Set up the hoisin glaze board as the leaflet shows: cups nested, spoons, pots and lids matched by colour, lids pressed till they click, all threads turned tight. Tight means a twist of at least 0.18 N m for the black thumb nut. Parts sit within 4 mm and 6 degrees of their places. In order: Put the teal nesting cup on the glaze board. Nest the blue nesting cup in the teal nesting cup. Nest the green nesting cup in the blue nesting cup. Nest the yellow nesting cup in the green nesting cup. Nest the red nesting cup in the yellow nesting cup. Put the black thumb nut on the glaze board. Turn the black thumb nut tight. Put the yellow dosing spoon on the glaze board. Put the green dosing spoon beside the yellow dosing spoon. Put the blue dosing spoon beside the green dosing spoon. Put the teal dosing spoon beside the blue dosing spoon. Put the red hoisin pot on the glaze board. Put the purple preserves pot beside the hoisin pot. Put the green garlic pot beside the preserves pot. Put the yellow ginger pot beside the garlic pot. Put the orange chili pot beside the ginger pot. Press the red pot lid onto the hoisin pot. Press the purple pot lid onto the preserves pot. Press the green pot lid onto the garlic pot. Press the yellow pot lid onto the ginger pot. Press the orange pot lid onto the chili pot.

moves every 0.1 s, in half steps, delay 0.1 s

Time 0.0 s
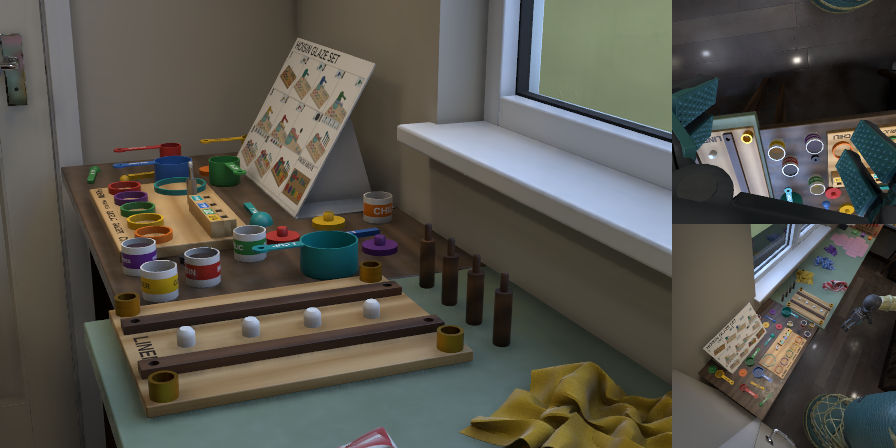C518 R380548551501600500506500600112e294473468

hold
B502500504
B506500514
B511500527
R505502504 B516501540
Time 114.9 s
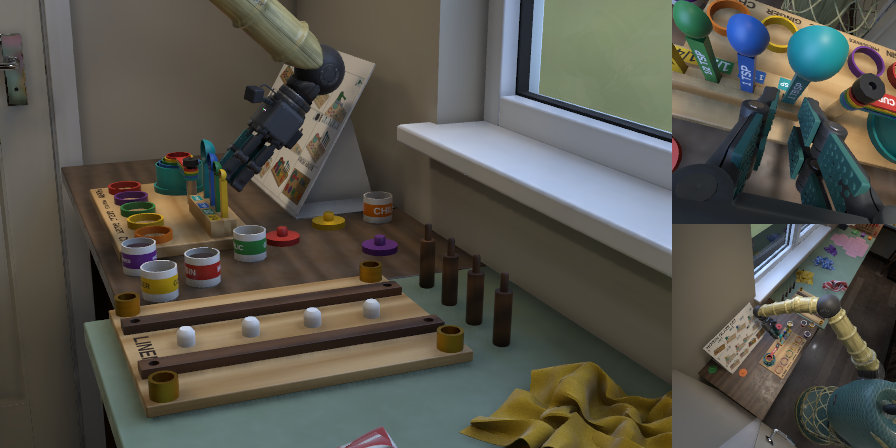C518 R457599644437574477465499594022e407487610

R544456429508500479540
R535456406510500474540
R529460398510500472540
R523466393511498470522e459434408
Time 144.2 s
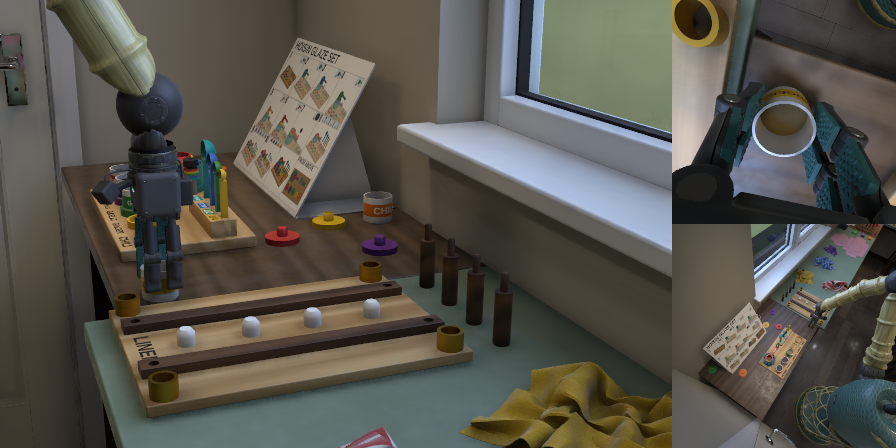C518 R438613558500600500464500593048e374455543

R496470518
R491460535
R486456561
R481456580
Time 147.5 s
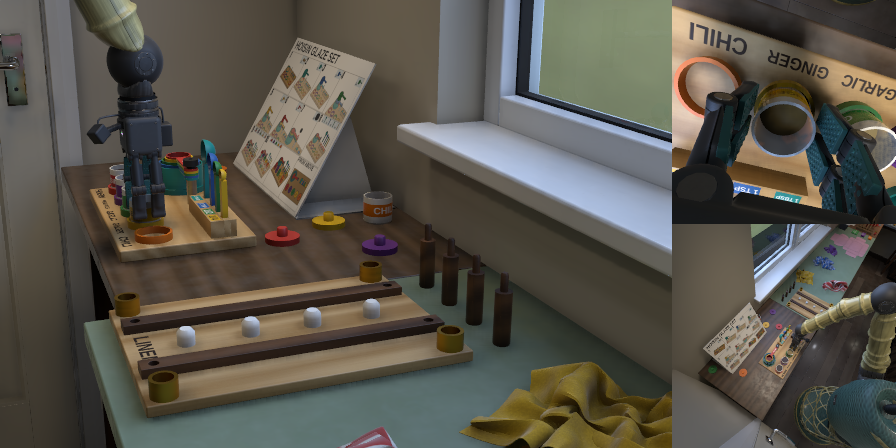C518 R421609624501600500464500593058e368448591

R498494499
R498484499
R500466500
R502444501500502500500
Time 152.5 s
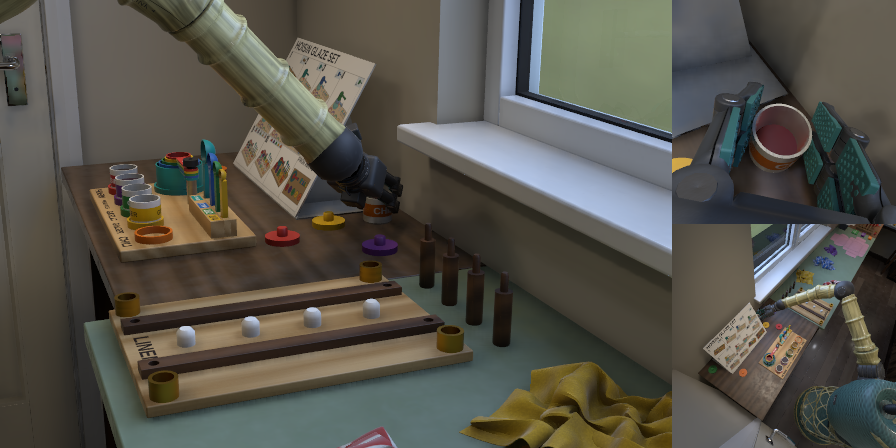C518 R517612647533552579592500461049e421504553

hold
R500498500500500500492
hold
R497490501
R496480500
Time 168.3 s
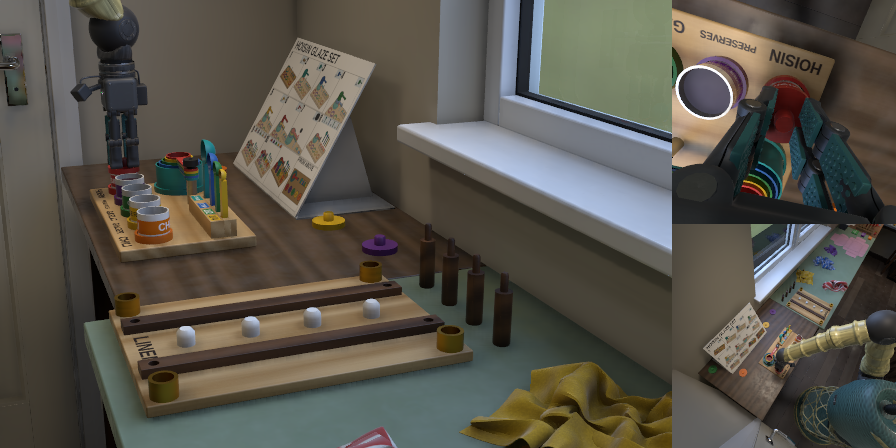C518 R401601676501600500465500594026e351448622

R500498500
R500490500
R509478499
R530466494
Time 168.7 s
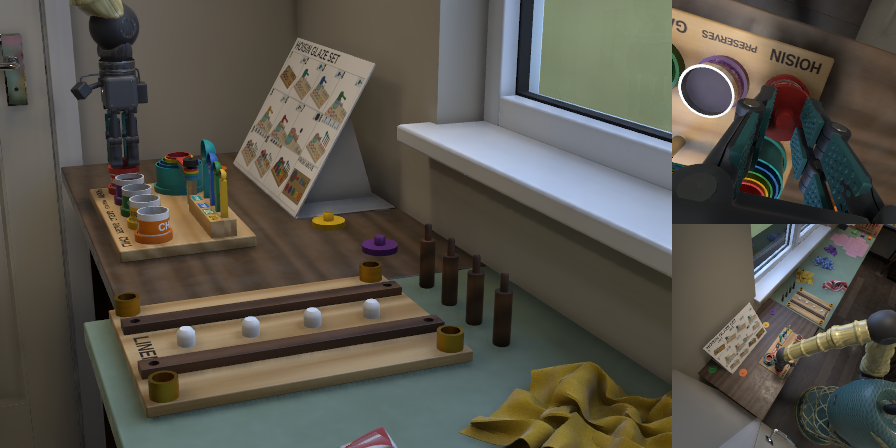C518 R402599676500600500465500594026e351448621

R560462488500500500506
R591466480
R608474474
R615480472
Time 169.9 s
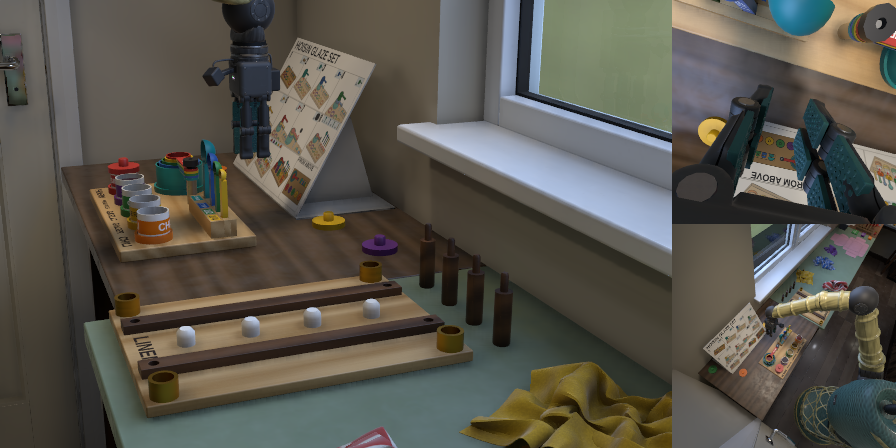C518 R468592648500600500465500594032e386461599

R592526425e560542452
R591528423e557544457
R590526425e553546460
R591526427e553550462
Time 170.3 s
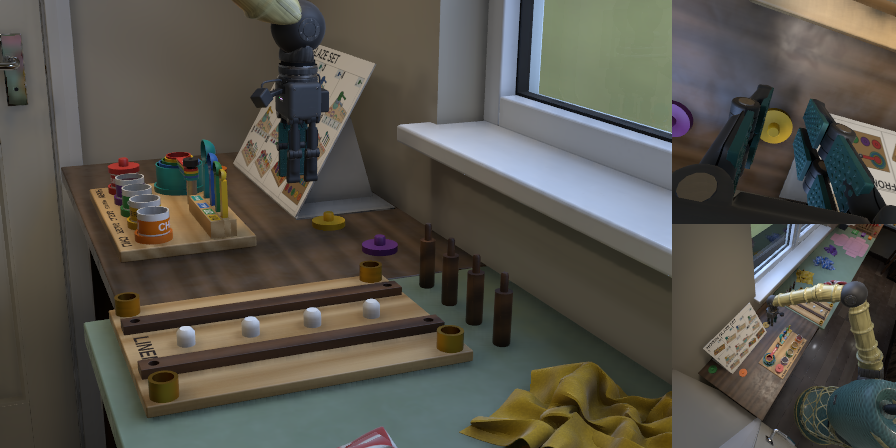C518 R488598631499600500464499593032e400471588

R592528425
R589528426
R583524433
R570520443
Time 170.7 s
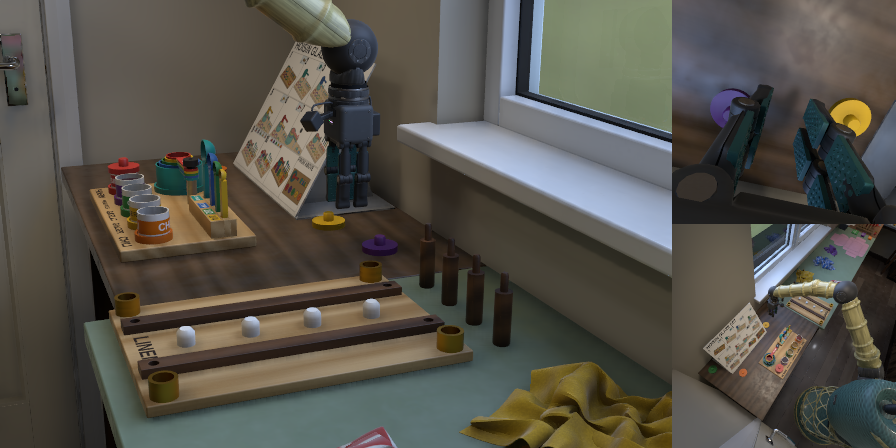C518 R508604615499600500465499593032e411484581

R552516457
R531514475
R512512490
R503506499
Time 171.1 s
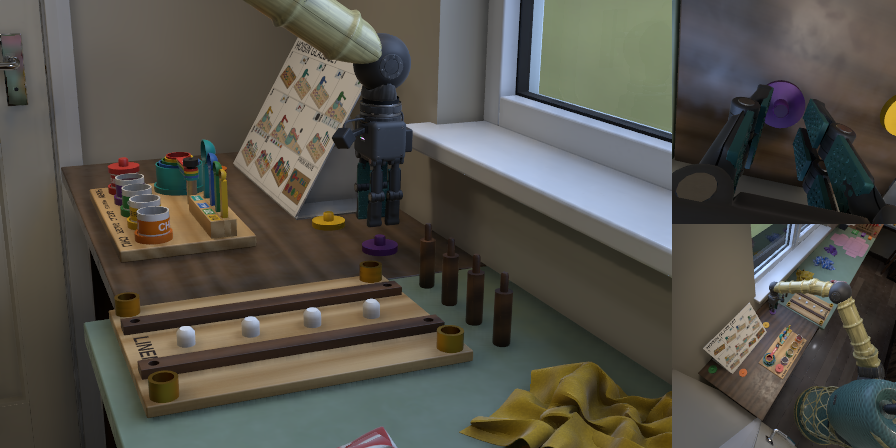C518 R516608608499600500465499594032e416491578

hold
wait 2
R499498502
hold
R499498504
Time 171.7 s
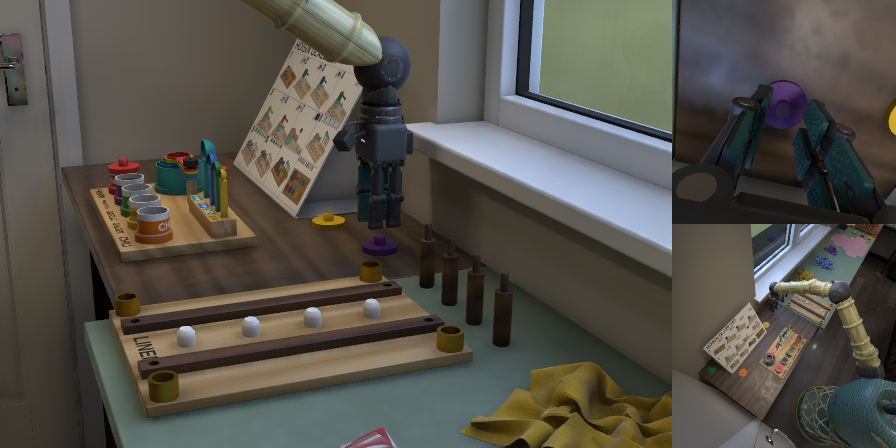C518 R516608608500600500465500593032e416491578

hold
R499498502
hold
hold
R502506501
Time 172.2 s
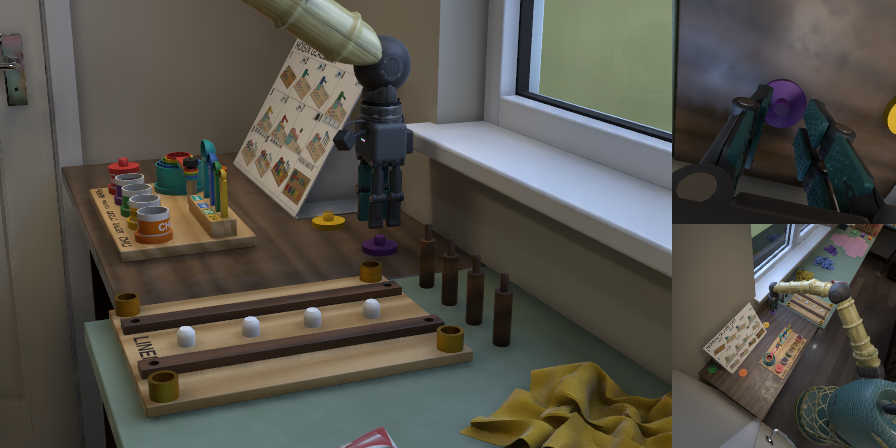C518 R516608608500600500465500593032e416491578

R504516500
R503528499
R500536500
R500532500
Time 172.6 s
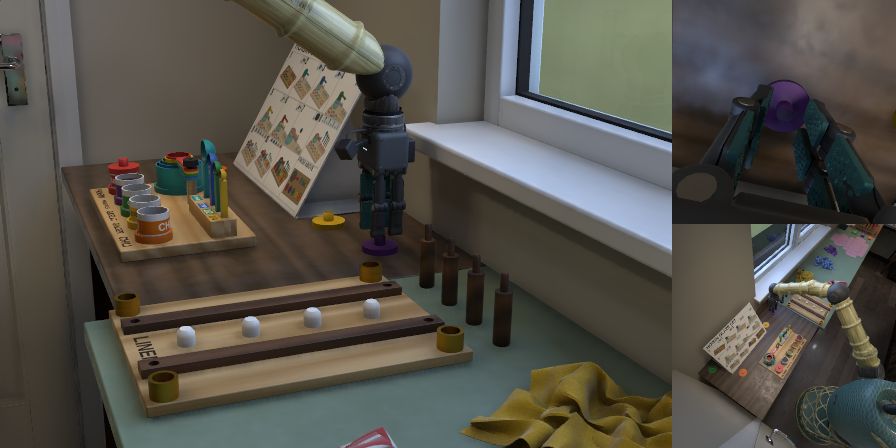C518 R516613608500600500465500594032e418494579

R499520502
R497510501
R497502501500500500476
hold
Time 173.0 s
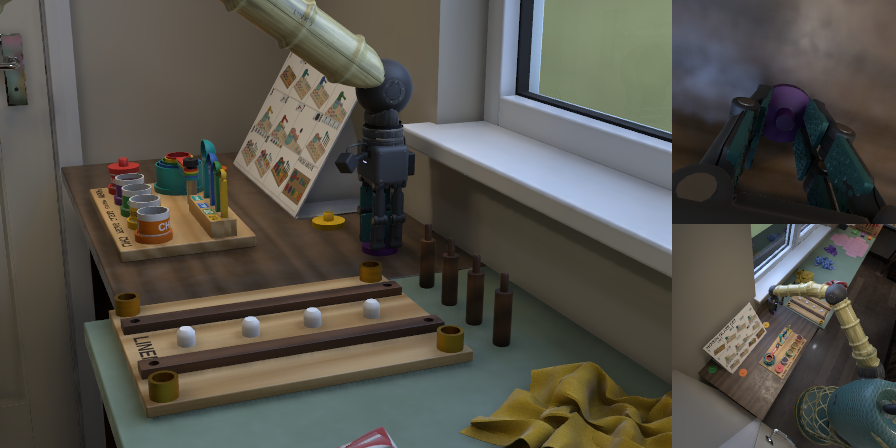C518 R516616608500600500465500594030e418495579

R500500500
hold
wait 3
R497490501
R495480502
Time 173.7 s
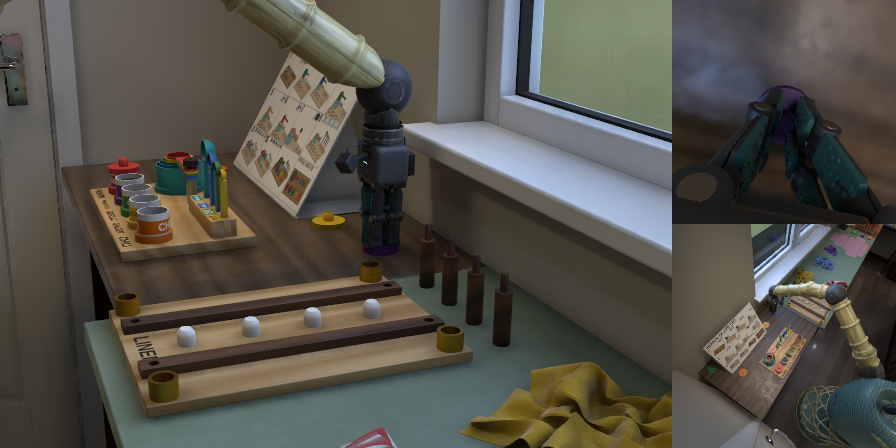C518 R516616608500600500465500594014e418495579

R481464512
R461452524499500502500
R439444539497500503500
R420444549496500505500
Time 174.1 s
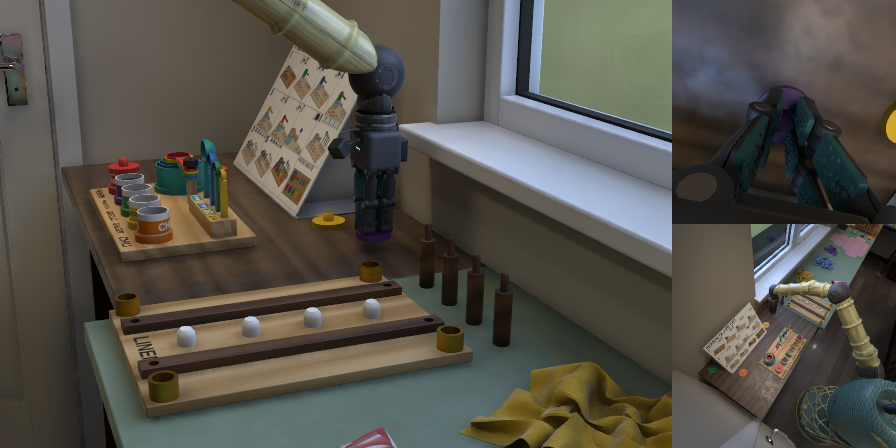C518 R511608612499600500465500594014e412486581

R409442556498500506500e447432517
R404442556498500506500
R404442556497500507500
R406442559499500508500
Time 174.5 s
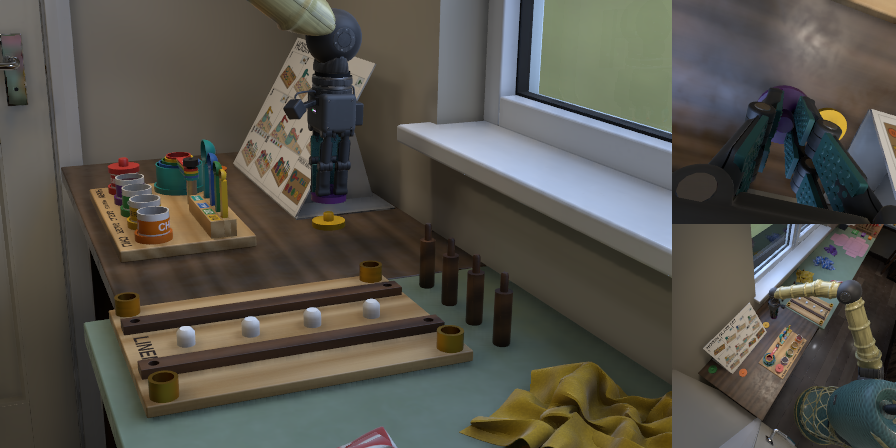C518 R491596624496600498465501594014e399470586

R406442559499500508500
R404442558497500507500
R404442558497500507500
R404444558
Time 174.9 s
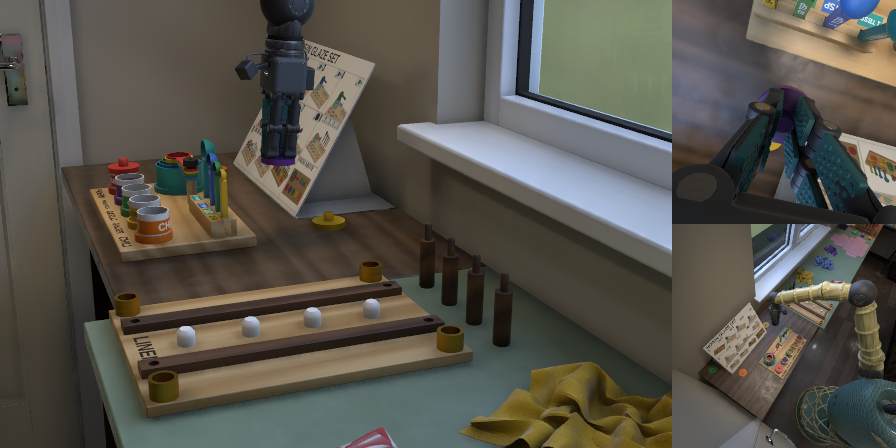C518 R470584636492600496465500593014e385458591

R400454557498500506500
R392468554497500507500e441466514
R387484552499500508500e446470512
R385500545499500508500e449474517
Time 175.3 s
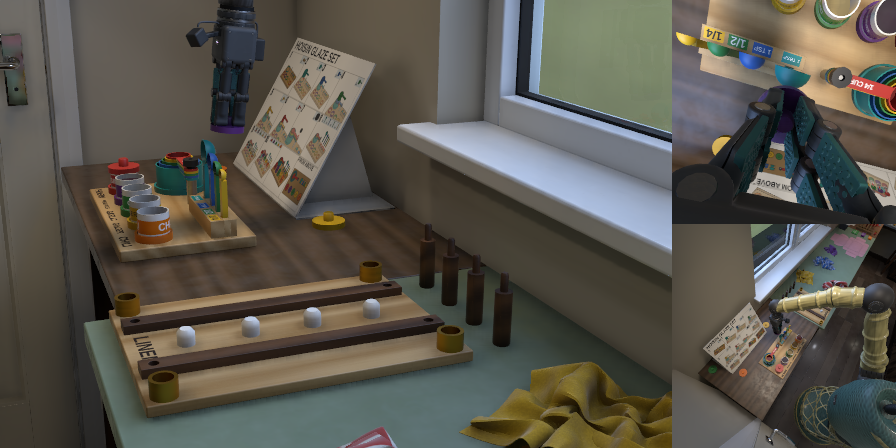C518 R447575649488599495465501593014e370450595

R385514539499500508500
R389526535497500507500
R403534530497500507500
R423536523
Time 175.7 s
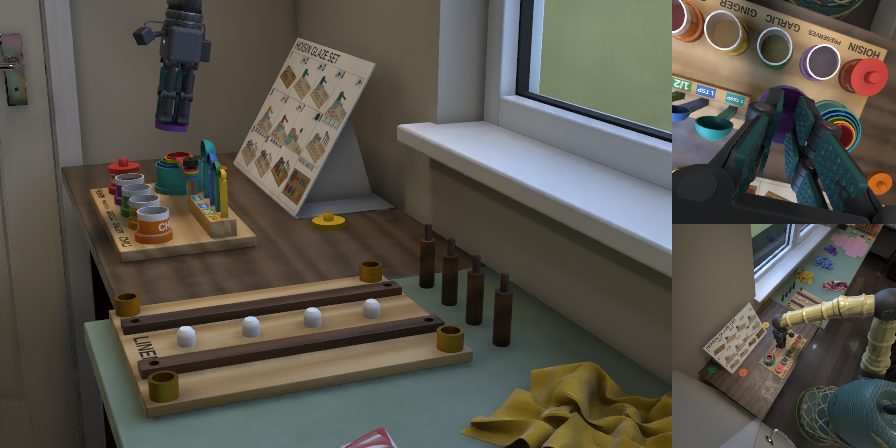C518 R423579657484598493464501593014e361446601

R444538518500500504500
R462540511
R476544508
R485548505
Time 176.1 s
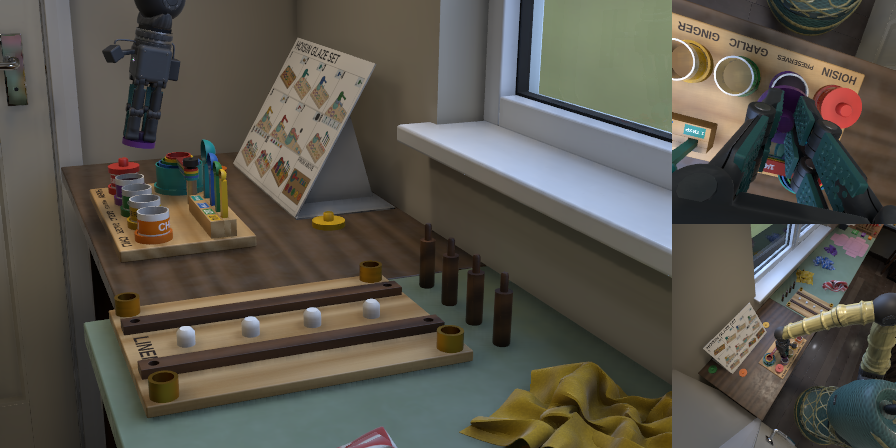C518 R412588660481598493464500593014e361447606

R491542501
R496530500
R498516499
hold
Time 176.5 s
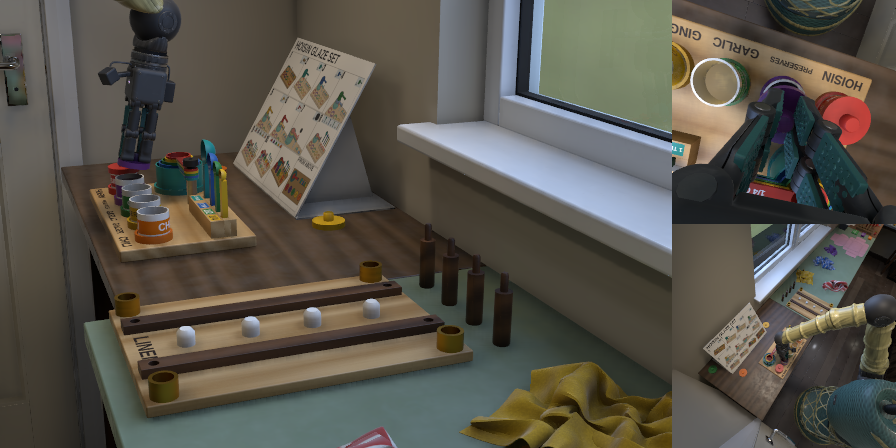C518 R410596660481598493464500593014e364450609

hold
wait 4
R502500501
hold
R500500500
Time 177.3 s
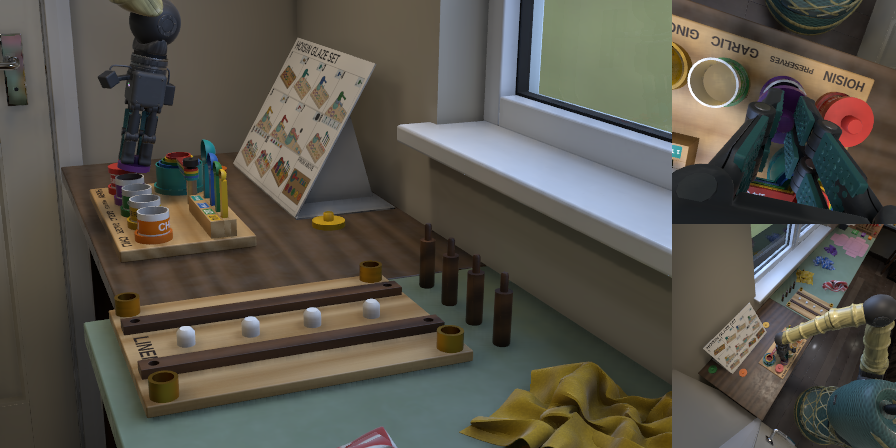C518 R411596660481598493464500593014e365450609

hold
hold
R498504499
R498510499
R498514499
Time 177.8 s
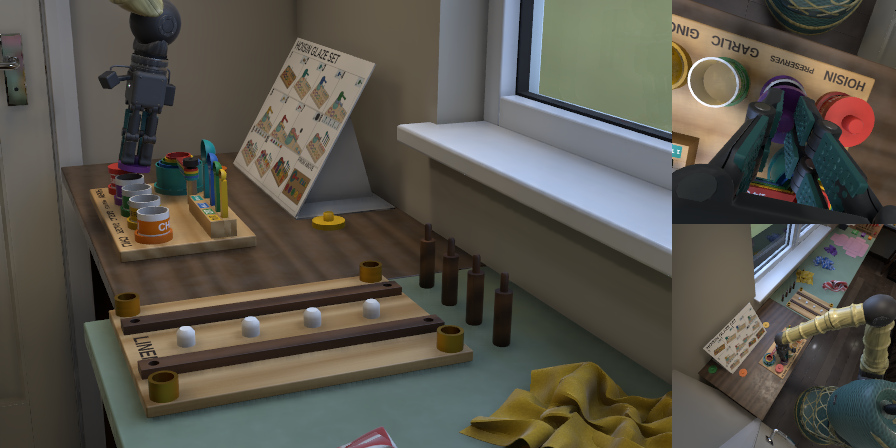C518 R410597660481598493464500593014e365450609

R500512500
R496508499
R493504497
R489502496502500494500
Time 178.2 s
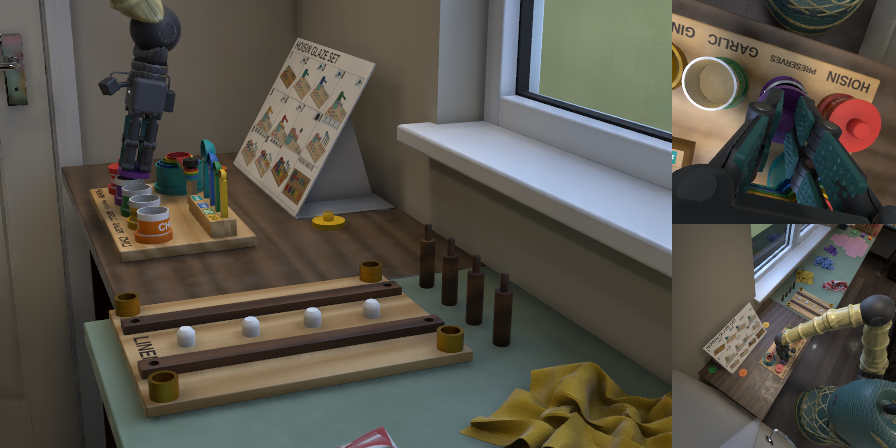C518 R410600660481598493464500593014e366451610

R487502495504500489500
R489502496508500484500
R491504497510500478500
R494504498508500479500
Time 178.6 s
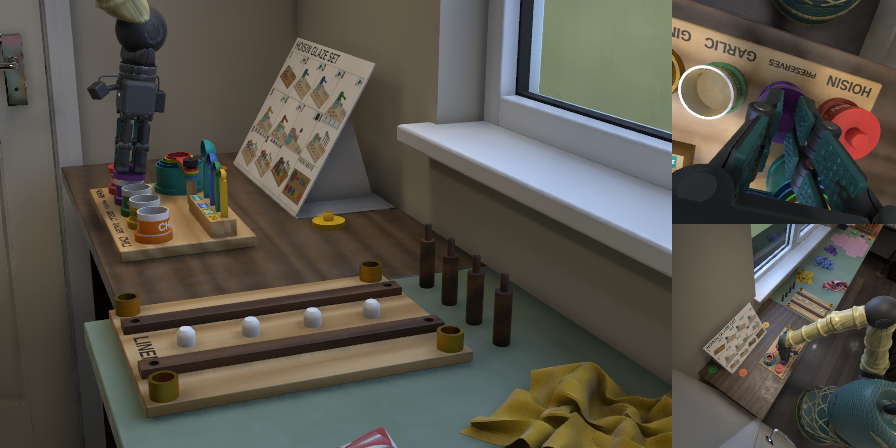C518 R408600659491600497464499593014e359447610

R497502501506500485500
R502502501503500491500
hold
R500500500
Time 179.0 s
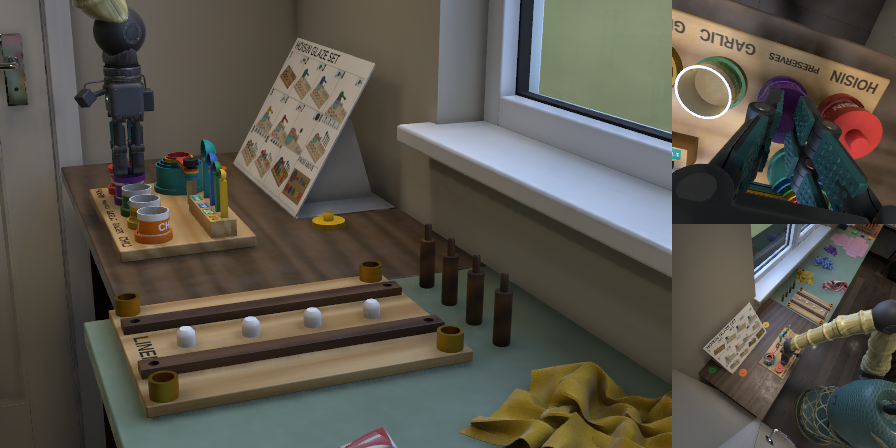C518 R407601659501600501464499593014e354446611

hold
hold
R500504500
R500512500
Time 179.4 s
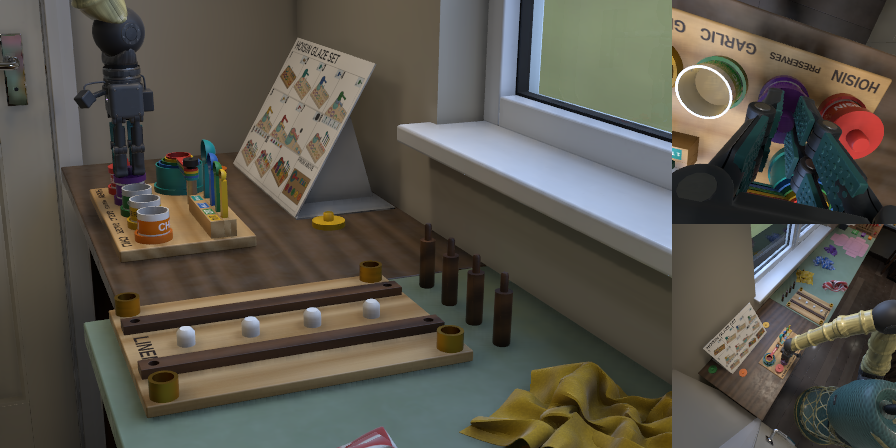C518 R407601659501600501464499593014e355446611

R500516500
R500520500
R500522500
R500522500
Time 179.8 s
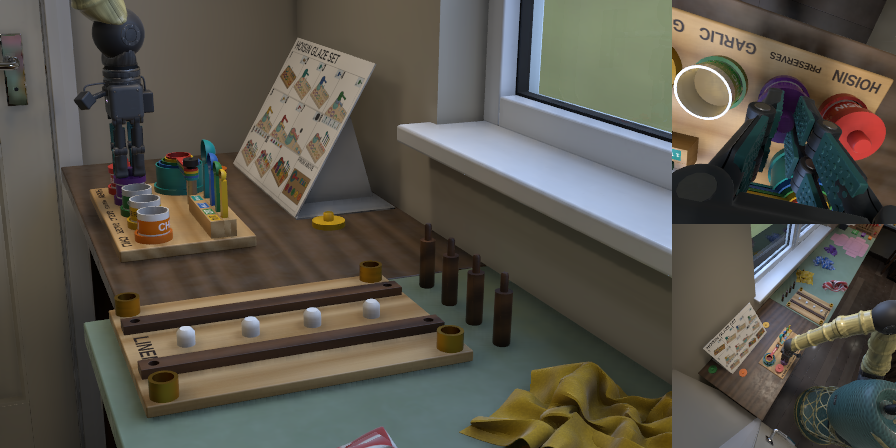C518 R407602659501600501464499593014e355446612

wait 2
R500514500
R500506500
R500502500
hold
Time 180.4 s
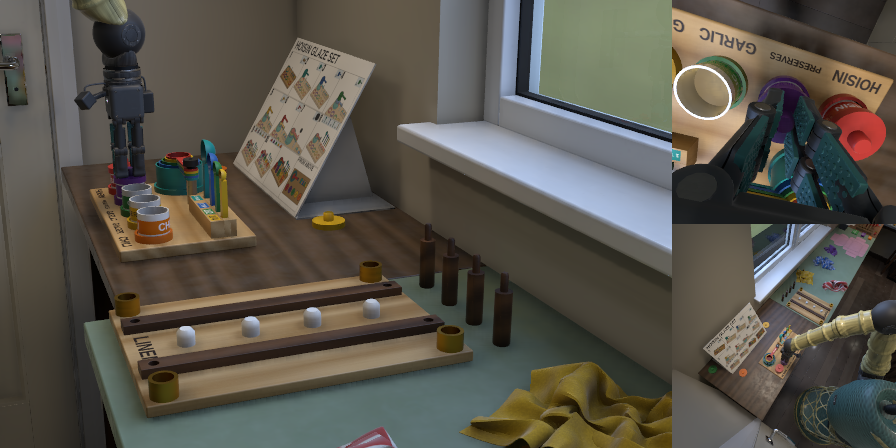C518 R407602659501600501464499593014e355446611

hold
R499502502500500500512
hold
hold
hold
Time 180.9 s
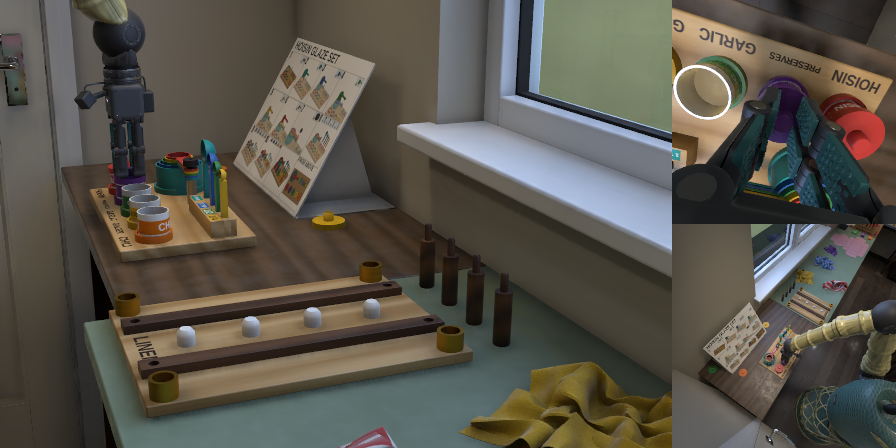C518 R407601659501600501464499593025e355446612

R501500498
R501490498
R500472504
R501448515
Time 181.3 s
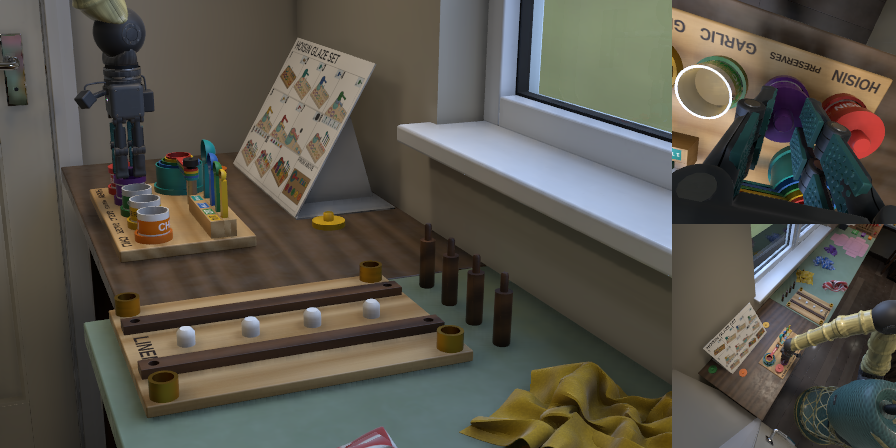C518 R408600659501600501464499593026e353445610

R502438535501502498500
R508448571501504496500
R514466606500504494523
R515488625501504492500
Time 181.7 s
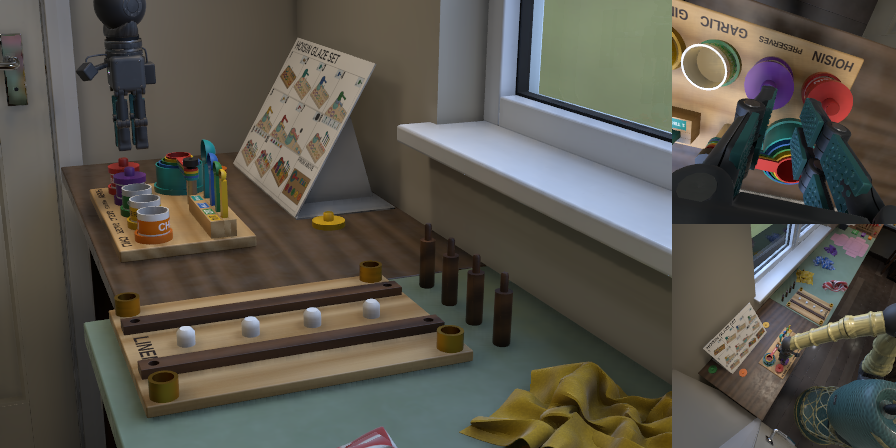C518 R409588671503600502466499594026e346444615

R515500632503504491500
R516504630503504491500e505536579
R516504630503504493500e524538562
R517504632505504493500e542542548
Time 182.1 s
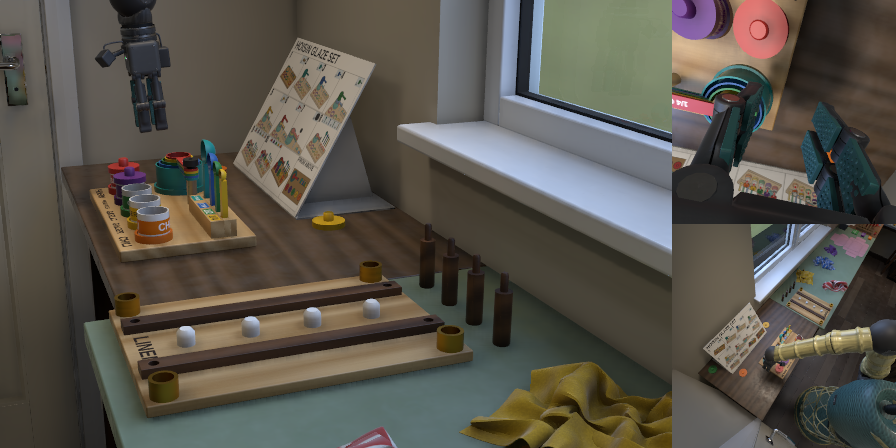C518 R412587699510600502469501595049e346452633

R517504632505504491500e548546543
R518504630503506491500e552550543
R518504630503506491500e555556546
R523506628505504491500e552562549
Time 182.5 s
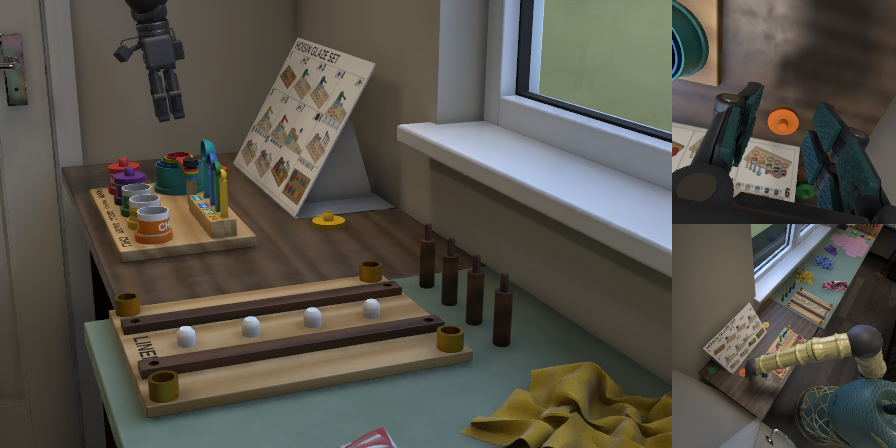C518 R416588728515599503473501596049e358463644

R530508616505502491500e547566552
R539512596503502493500e550568544
R551516576502502494500e545566540
R561522561503502497500e548568533
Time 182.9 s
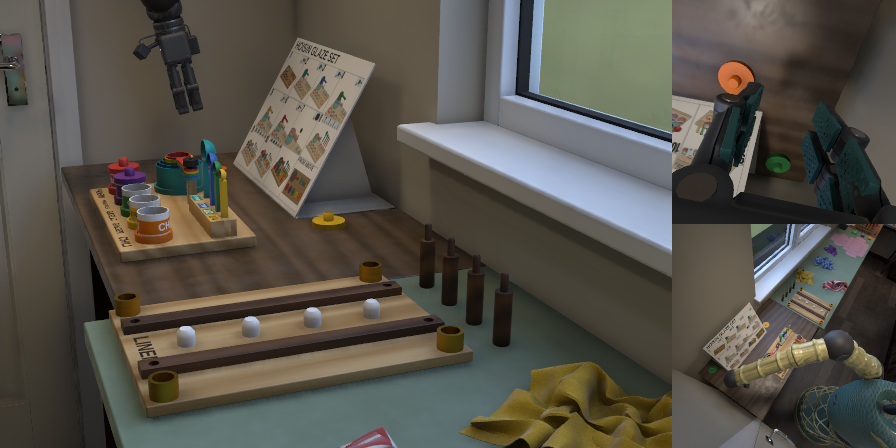C518 R423590752520598504475501597049e368478654

R569524549e560572522
R577528539e560574518
R581530530e548572520
R577530529e540574519
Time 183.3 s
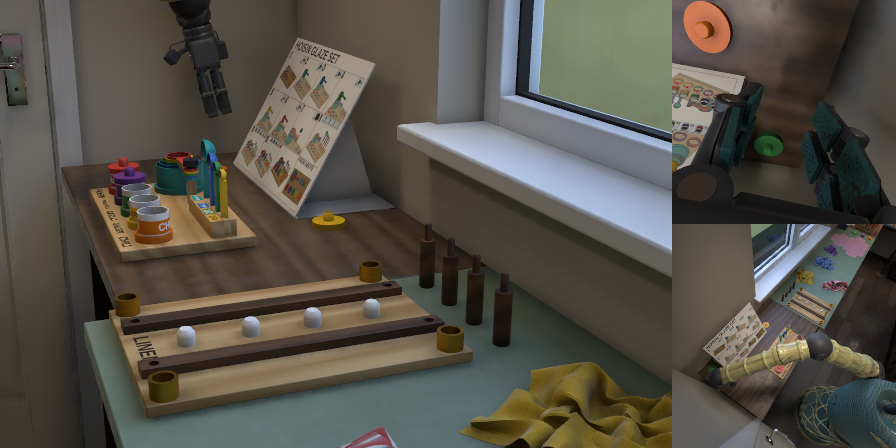C518 R438595762520598505476500597049e380495659

R569526526e533572521
R561524520e523562517
R551522517e522558517
R548520516
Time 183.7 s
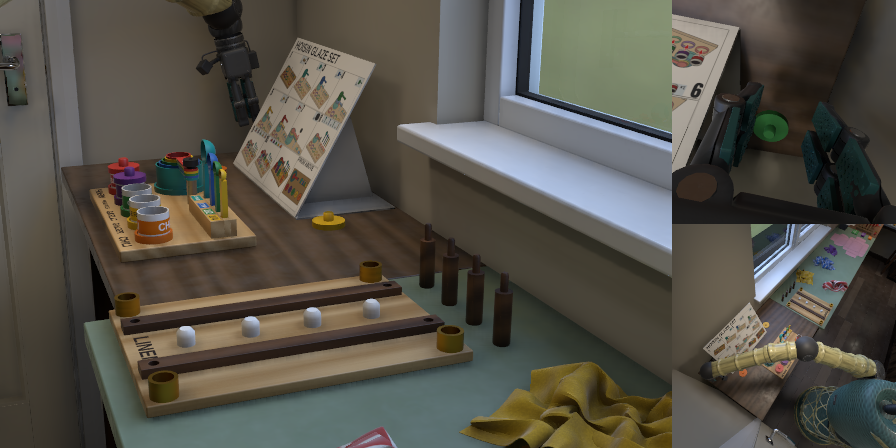C518 R452600768521598505476500597049e386510664

R548522516
R547522517501500498500
R543520516
R532514512
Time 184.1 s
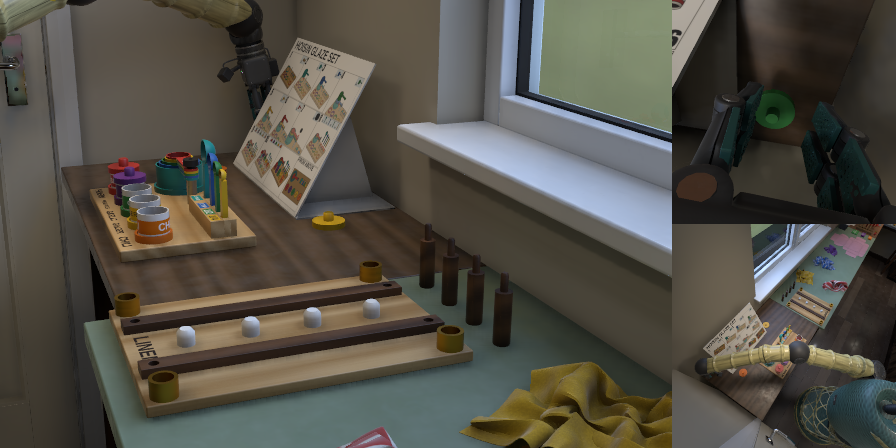C518 R463605771521598505476500597049e389525668

R521510508
hold
hold
R500498500
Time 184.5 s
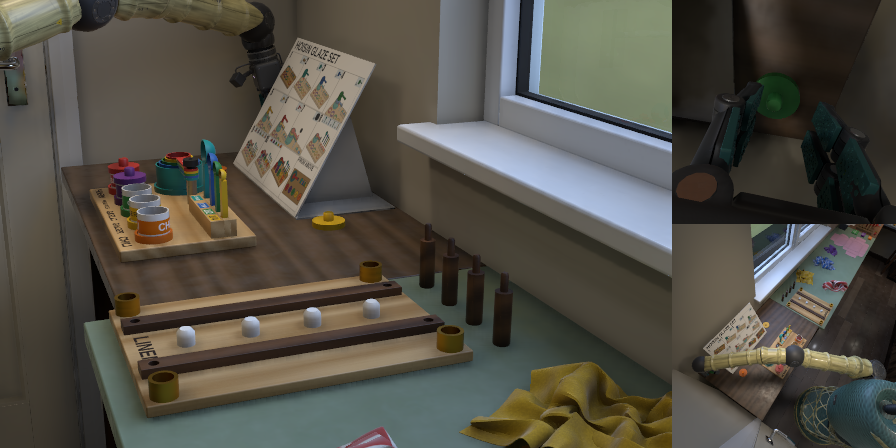C518 R466607773521598505476500597049e390530670

hold
hold
R502508501
R506518500
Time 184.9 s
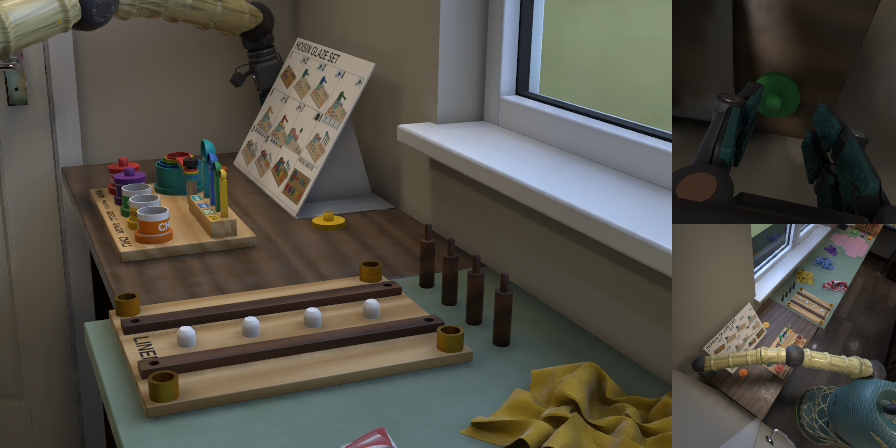C518 R467607773522598505476500597049e390531670

R508530501
R508536501
R506530502
R504520501
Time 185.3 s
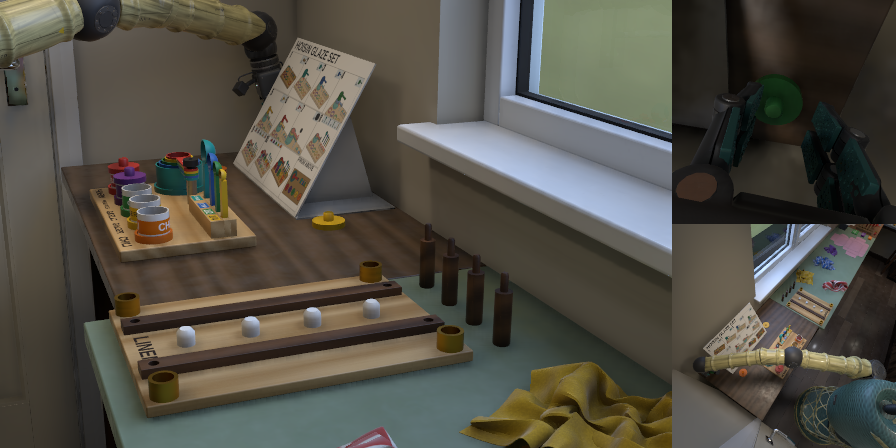C518 R468613773521598505476500597049e390537671

R502508501
R500502500501500498460
hold
R500498500500500500500
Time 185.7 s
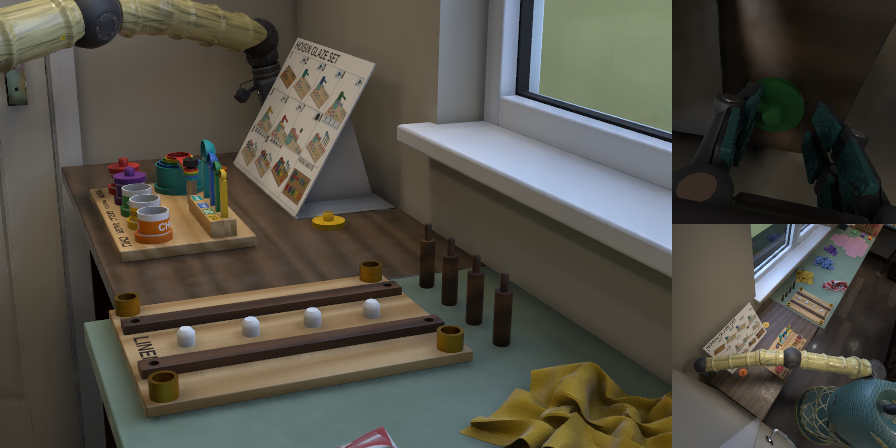C518 R469615773522597506476500597044e390537671

hold
hold
hold
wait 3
R496490499
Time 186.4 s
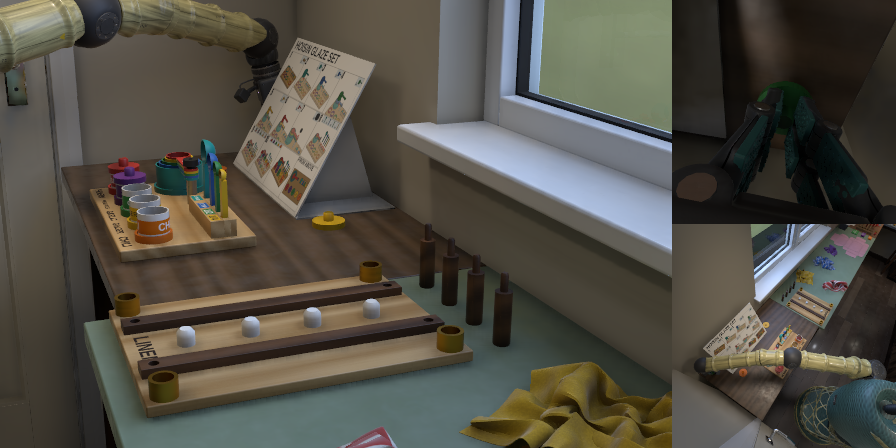C518 R469615773522597506476500597015e390537671

R491478497
R478460492
R463452486
R440454478e486394469
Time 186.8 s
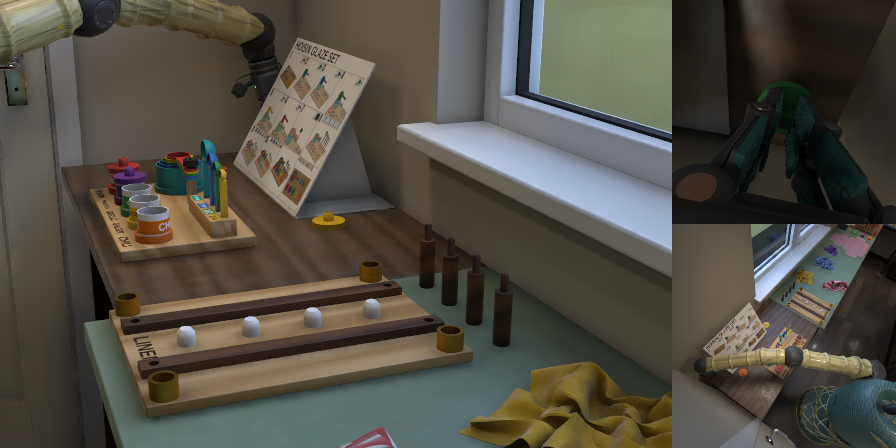C518 R465609772522597506476500597015e389525668

R419462470e479386464
R411464465
R408464461
R410464456
